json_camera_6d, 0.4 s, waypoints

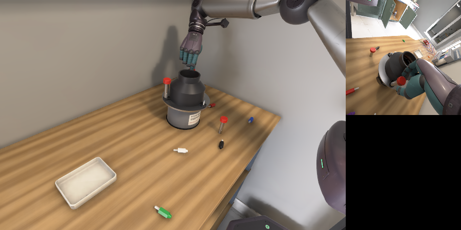R 78 -185 761, -8 81 58, -25 55 -80, 21, tips 15 22 125, 15 72 126, 6 43 74, -10 41 65, -21 39 59. Base. Camera 483, 8 -81 -58
{"arm": {"position": [0.078, -0.185, 0.761], "rotation": [0.963, 0.216, -0.159, -0.254, 0.547, -0.798], "gripper": 0.021, "thumb": [0.015, 0.022, 0.125], "index": [0.015, 0.072, 0.126], "middle": [0.006, 0.043, 0.074], "ring": [-0.010, 0.041, 0.065], "little": [-0.021, 0.039, 0.059]}, "base": [0.000, 0.000, 0.000]}

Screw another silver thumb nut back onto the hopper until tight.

{"arm": {"position": [0.078, -0.185, 0.760], "rotation": [0.959, 0.225, -0.175, -0.272, 0.542, -0.795], "gripper": 0.010, "thumb": [0.015, 0.029, 0.124], "index": [0.015, 0.063, 0.125], "middle": [0.006, 0.044, 0.074], "ring": [-0.010, 0.040, 0.065], "little": [-0.021, 0.039, 0.058]}, "base": [0.000, 0.000, 0.001]}
